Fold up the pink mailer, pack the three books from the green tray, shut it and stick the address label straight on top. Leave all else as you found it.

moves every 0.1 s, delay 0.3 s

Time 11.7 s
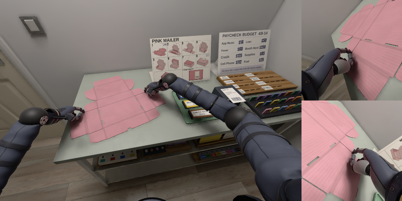C544 R504630389497600505442494582000t532578595i528612620m505540564r490537559l478538555e581588316 L404630343500600506499506400000t533422594i528389621m505460564r490462559l478463555e384605242 E488545

R517501469498496498500i501496502 L507500483498507500500
R517501468498496499500 L508501483498507500500i502502500
R517502469498496499500i502497501 L508501483499508500500
R516502469498496499500i502498501 L508501484499508500500i502501500
R516502469499496500500 L507501484499508500500
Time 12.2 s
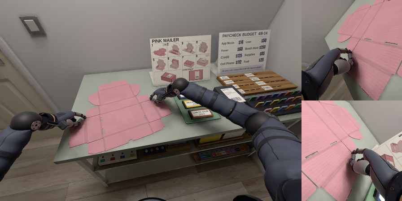C544 R513629375499600502438498578000t532578595i528610622m505540564r490537559l478538555e596587309 L407629334500600501487501401000t533422594i528390622m505460564r490462559l478463555e380603236 E488545

R516502469499496500500i502498500 L508501484499508500500
R516502468499496499500i502497501 L509501483499508500500
R516502468499496499500i502498500 L509501483499508500500
R516501469499496500500 L509501484500508500500
R514501472499496500500i502498500 L508501485500507500500
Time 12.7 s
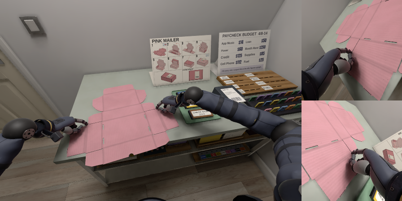C544 R523629356499600501432499574000t532578595i529609622m505540564r490537559l478538555e610584299 L412629325500600501472500404000t533422594i529390622m505460564r490462559l478463555e377600229 E488545

R511502477499496499500 L507501488499506500500
R508502484i502499500 L505501492499504500500i502500499
R505501489499498500500i501500500 L504501494499503500500
R502501494
R501501498i501500500 Li503499500
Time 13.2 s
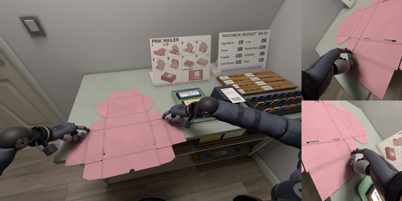C544 R531629341500600501428499569000t532578595i529608622m505540564r490537559l478538555e621578288 L416629317500600501460501408000t533422594i529391622m505460564r490462559l478463555e375597223 E488545

R502498503 L497498503
R504493509 L493493506
R505480514 L491480510i501499500
R504465515i499501500e499487508 L491464513i498500500
R502467511e498489508 L494467510
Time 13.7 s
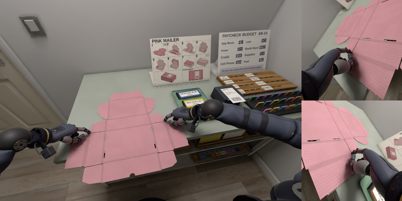C544 R533629338499600500427499568000t532578595i529609621m505540564r490537559l478538555e623576286 L417629315500600500458500409000t533422594i529391621m505460564r490462559l478463555e374596222 E488545

R500483505e500493504 L497484504
Re499499502
hold
hold
B495500497
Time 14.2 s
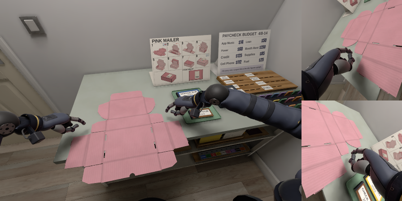C544 R534617343500600500427500568000t532578595i529610621m505540564r490537559l478538555e623572288 L413617320500600500458500409000t533422594i529390621m505460564r490462558l478463555e373592229 E488545

B482500491
B468501483
B462501477
R503498497 L502497497 B467501480
R500500501 L500500501 B481500489
